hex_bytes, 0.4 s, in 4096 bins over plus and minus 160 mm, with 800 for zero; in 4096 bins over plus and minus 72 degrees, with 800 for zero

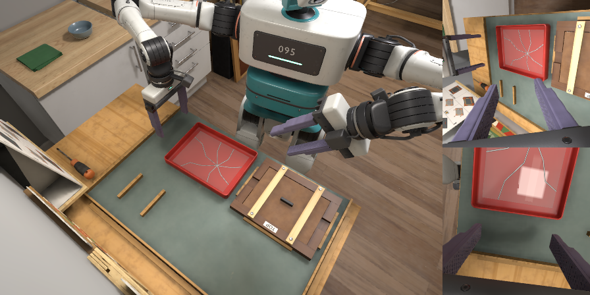R -174 680 606, 0 100 0, -56 0 -83, 110. L 136 525 400, -64 71 31, 64 71 -31, 58. Base. Camera 798, -2 81 59, 100 2 0

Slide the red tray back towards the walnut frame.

8017FE7E08008008002368008008008008008008C2800800800
